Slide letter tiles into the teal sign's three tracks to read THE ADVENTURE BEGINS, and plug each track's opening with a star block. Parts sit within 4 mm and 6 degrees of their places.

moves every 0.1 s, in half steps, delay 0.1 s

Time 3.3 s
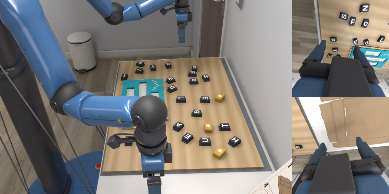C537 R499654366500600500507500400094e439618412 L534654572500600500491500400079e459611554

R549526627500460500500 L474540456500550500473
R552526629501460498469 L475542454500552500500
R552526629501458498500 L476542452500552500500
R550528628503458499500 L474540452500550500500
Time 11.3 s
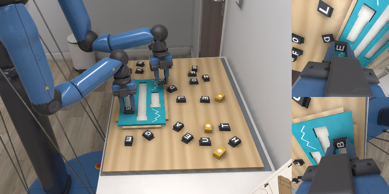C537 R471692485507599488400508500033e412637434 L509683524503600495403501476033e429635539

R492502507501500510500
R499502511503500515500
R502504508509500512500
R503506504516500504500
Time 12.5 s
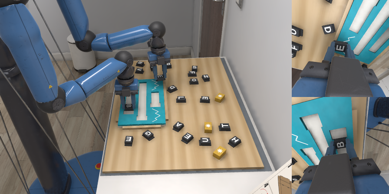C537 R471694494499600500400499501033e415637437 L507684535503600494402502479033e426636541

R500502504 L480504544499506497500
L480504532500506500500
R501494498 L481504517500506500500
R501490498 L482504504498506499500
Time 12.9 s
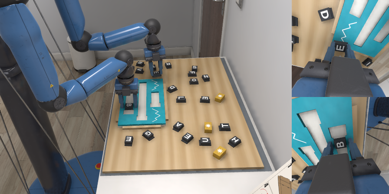C537 R471695495499600500400499501049e415637438 L502685544504600493401503483033e421636542

R500480500 L483502489499506497500
R501470498500502500500 L484500475499506497500
R508472486500508500500 L483500456498508499500
R516480463500520500500 L483500443498506499500
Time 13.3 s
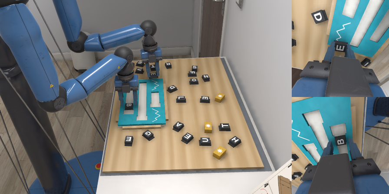C537 R471690494499600500400499502049e415637438 L498685540505600492401504488033e416637542

R531490431500538500500 L482498429498506499500
R547498403500554500500 L477498417496506498500
R552500389498560499500 L470498406496506498500
R552500389498562499500 L461500396496506498500
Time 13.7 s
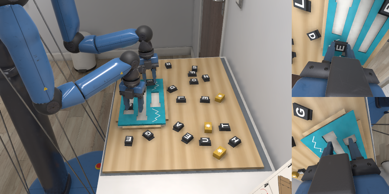C537 R479688478499600501406499533049e413637435 L494685524506599490400506493033e412637542

R550500393498560499500 L451500391496506498500
R547502398498556499500 L441500388496508498500
R535506424498542499500 L433506390
R522508453498526499500 L430512395498506499500
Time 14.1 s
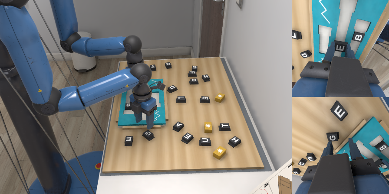C537 R490688455499600501428499570049e413637434 L483686500508599489400507498033e408637543

R512506479498512499500 L441516424
R503502495498504499500 L461516455497502501500
L481510480
L494502494
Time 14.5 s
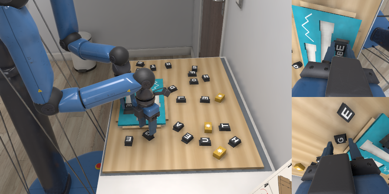C537 R492689451500600501435500576049e414637434 L472689485508599488400508500033e408637545

hold
L500500500
R500502500 L500502500
R502512501 L500512500
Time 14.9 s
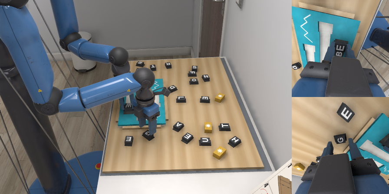C537 R492689451500600500434500576049e414637434 L472689485507599488400508500033e408637545

R502524501500498500500 L498522499
R500528500 L493516501
R500528500 L490504501
R500518500 L493500508498500508500
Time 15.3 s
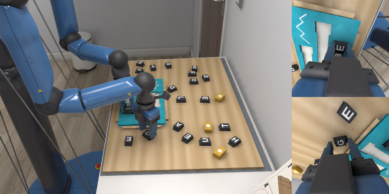C537 R492694451500600500434500575049e414637434 L471692485508599488400508500033e407637546

R500508500500500500477 L499502511500500516500
L502506508511500513500
L503508504520500504500
L502510501518500501500
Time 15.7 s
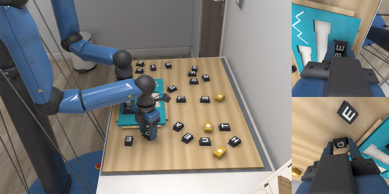C537 R492696451500600500434500575049e414637434 L471693486500600492400500501033e409637544

L502512501509500500500
L501508514504500500500
R499500502 L499502531
L500502541
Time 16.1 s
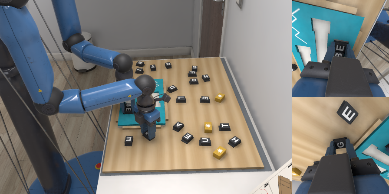C537 R492696451500600500434500575033e414637434 L471694488500600499400500500033e412637542

R500494500500500500491 L501502539503500499516
R500484500 L500500525
R500474500 L500500512
R500482500
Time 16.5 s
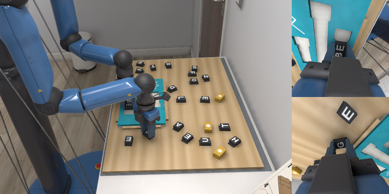C537 R492694451500600500434500575033e414637435 L471694495500600500400500501033e408637544

R500494500
L500496500
R499496502 L500490500
R495486509498494499500 L500480500
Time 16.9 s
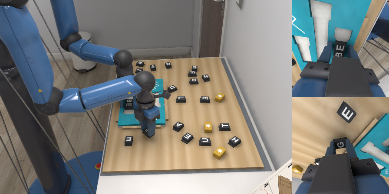C537 R492692451500600500434500575033e414637435 L471694495500600500400500501049e408637544

R490476518496488498500 L499472502500498500500
R480470532496476498500 L498474517501488503500
R469470547496466498500 L494480540500474504500
R466480554494462499500 L486488579502452505500
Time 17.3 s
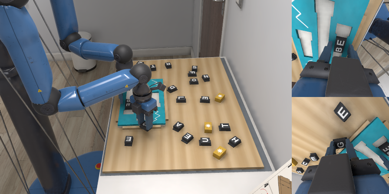C537 R489687457502600498424503565033e413637434 L471689498499600500400499494049e408637545

R466492557494460499500 L482496611505432507500
R466498557494460499500 L481500626507422508500
R467500555494462499500 L481500629509422509500
R468500553493462501500 L481498629510422508500
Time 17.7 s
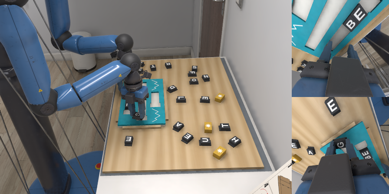C537 R481685469504600493408507540033e410637433 L467688522493600501416495446049e397635548

R467502552493460501500 L481498626511422509500
R468508551493462501500 L482500625513422509500
R471514548495466502500 L484500617514428508500
R479514539496474503500 L488502587513448505500
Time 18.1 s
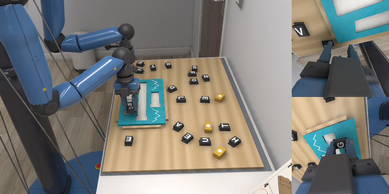C537 R474687480507599489401508511033e411637434 L463687549486599501461496408049e392635541

R487512523497484501500 L492506555510468503500
R492508510 L495506525505484503500
R497502501500498500500 L499502506
hold
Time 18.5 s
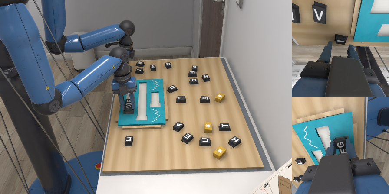C537 R472689485508599487400508501033e412637435 L461688559483598502482499402049e394635537

hold
R500512500 L502512501501502498500
R497524501 L503524499
R491518500 L501530498500502500500
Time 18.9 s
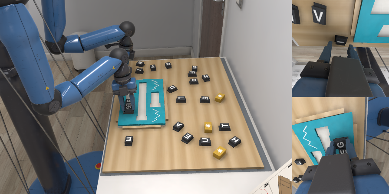C537 R472691485508599487400508500033e412637434 L461690559483599503481500402049e394635537

R488504500502500501500 L501528498
R492500507501500510500 L500518500
R498502512502500517500 L500508500500500500477
R500504509511500513500
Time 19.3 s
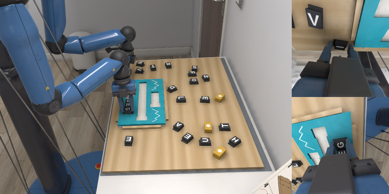C537 R470692486504599488400504500033e412637435 L462695559483598503480500402049e394635537

R501506503518500505500
R501508498516500500500
R501510498510500499500
R502508513504500500500
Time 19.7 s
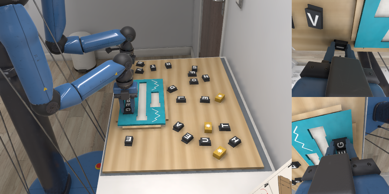C537 R471694486500600498400500501033e411637434 L461695559483598503480500402034e394635537

R501504530
R500502541502500501500 L502500501
R500502541502500501516 L502496501
R501502528 L500482500
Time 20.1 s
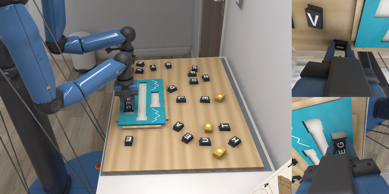C537 R471694492500600500400500500033e413637436 L462695559483598503480500402033e394635537

L500474500
L500482500
R500500500
R502496501
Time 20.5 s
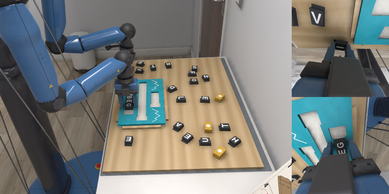C537 R471695494499600500400499500049e415637438 L462691559483599503480500402033e394635537

R501490503 L499496497500498500500
R500478500 L501480487501490498500
R501470498500498500500 L504464468500478496500
R515472490500492500500 L507470438497458494500
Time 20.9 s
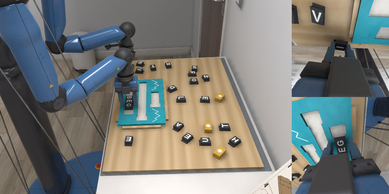C537 R471691495499600500400499500049e415637438 L462688557484599503486501401033e394635538

R532480479500484500500 L511484410495440493500
R562490461500470500500 L513494398495432493500
R590498445500456500500 L514500396492430493500
R604500436500450500500 L514500396491428495500
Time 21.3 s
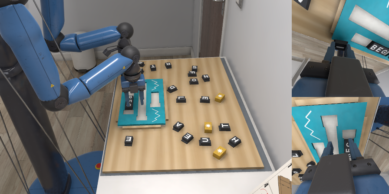C537 R481688488499600500401499483049e418636439 L464685537490599495530498404033e391634542

R605500434500448500500 L513500398489428499500
R603500433499448497500 L514500396487430499500
R602500435499448497500 L514498396487430499500
R601498437498450499500 L513498398486430501500
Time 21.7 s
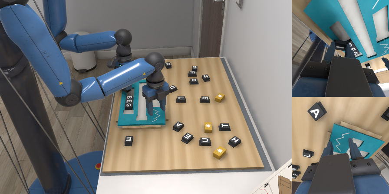C537 R504688474499600501415500447049e429635442 L467685515497599485574492433033e392635547

R595498440498454499500 L513498398485430503500
R570504456499466497500 L515502399484432505500
R542508473499478497500 L513506407483436506500
R518506487 L508512431485452506500
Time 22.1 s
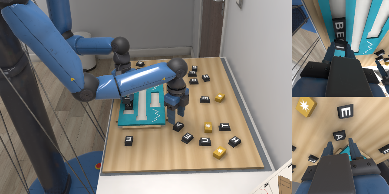C537 R521689463500600500435500424049e443631443 L470685493505597475597490480033e398636549

L505514457491472504500
R499500502500500500500 L502510480495486502500
L501504494
hold
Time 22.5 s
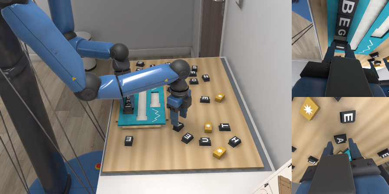C537 R523689462500600500437500422049e445630442 L471688485508595471600492500033e402636549

hold
R499512502 L500512500
R497524501 L498522499
R497530501 L493516501
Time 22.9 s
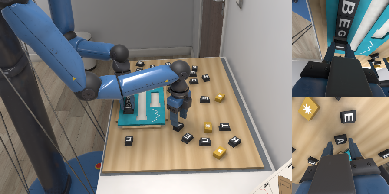C537 R523691462500600500437500422049e445630443 L471690485507595471600492500033e402636549

R498528499 L489506503501500503500
R500520500 L493502508500500509500
R500508500500500500477 L499502511502500517500
R500502500 L501506510511500513500
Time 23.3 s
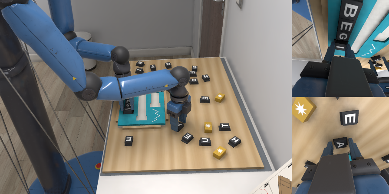C537 R523696462500600500437500422049e445630443 L471691486504595470600496500033e402636549

L502506501518500505500
L501510498516500500500
L501510498509500500500
L502506513504500500500
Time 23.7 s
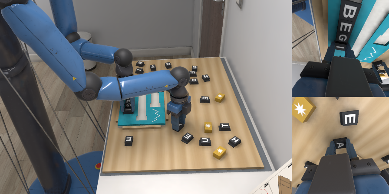C537 R522696462500600500437500422033e446630443 L471693486500598480600500500033e406637545

L501504530
R500498500 L500504541
R499494502 L498504540503500499516
R499484502 L498502529
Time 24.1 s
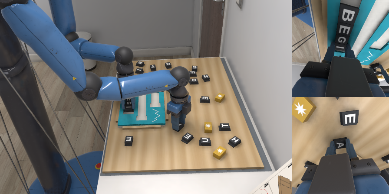C537 R522696462500600500437500422033e446630443 L471693492500598481600500500033e405636546

R500472500 L499502513
R497464489498490499500
R492462477498476499500
R484468459498452499500 L500496500
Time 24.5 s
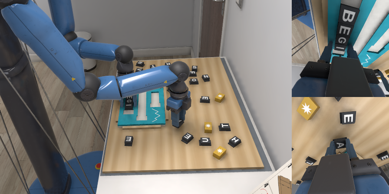C537 R522690461500600500442500419033e445630442 L471694495500598482600500500049e403636547

R475476445496432500500 L500490500
R470488447494424499500 L501480498
R469496458494424499500 L502470501
R467500473493422501500 L513472509502496501500
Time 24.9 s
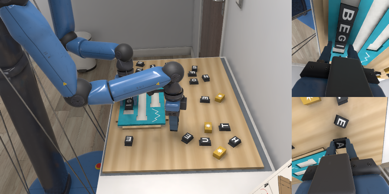C537 R517685450502600497488498401033e438633439 L471690495500598482600500499049e403636547

R466500488492422502500 L531482522504490502500
R462500507492422502500 L563492539507482504500
R461500522492422502500 L587498557509474505500
R459500537492422502500 L599500566511468504500
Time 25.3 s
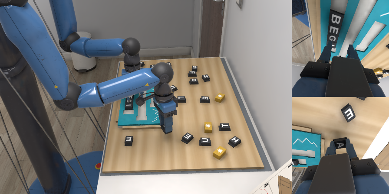C537 R508685449504600494546492411033e429635437 L481687501500599486600502510049e407637544

R455500548494424503500 L600502567512468502500
R448500561493424505500 L600502567511470501500
R444500568491424504500 L599500566511470501500
R441506570491426504500 L597500565512468500500
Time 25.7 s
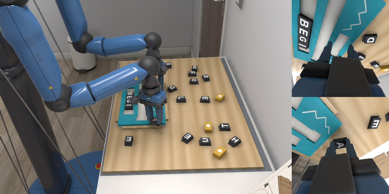C537 R498685461506599490587490452033e421636437 L503688516499600493594503533049e423636539

R442512568492430507500 L591500559510470499500
R455516553494448506500 L569502545507480499500
R469516531498470504500 L542504528505488498500
R485510515501486503500 L518504512
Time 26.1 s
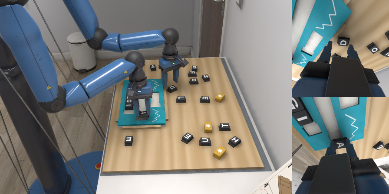C537 R487688473508599487600491496033e416637437 L519688527500600499587501550049e439632538

L505500503503498499500
hold
L501500498500500500500
hold
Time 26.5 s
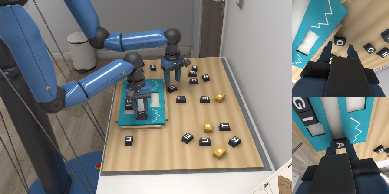C537 R486689474508599488600492500033e415637437 L521688528500600500586500551049e442632538

R500502500 L500502500
R500512500 L498512499500496500500
R497522501498502499500 L496526498500492500500
R493516501 L499530497500494500500
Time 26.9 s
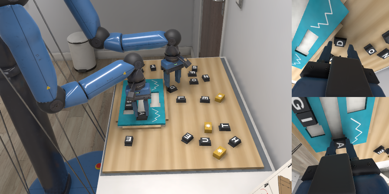C537 R486691474508599488600492500033e415637437 L521691528500600500585500553049e442632538

R489506503500500500500 L498528499
R493500508501500510500 L500518500
R499502511503500515500 L500510500498498499476
R502504508509500512500
